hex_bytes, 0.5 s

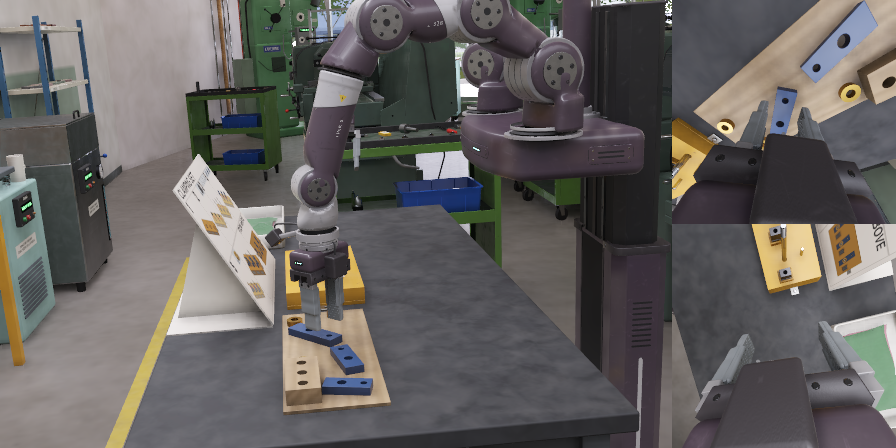R -22 303 1823, -6 87 -48, -100 -6 0, 94. L -48 456 1206, 1 100 0, -67 1 -74, 44. Base. Camera 506, -1 24 97, 100 6 0

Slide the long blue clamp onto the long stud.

80080080080080080000980180A9077E580581C881800800800
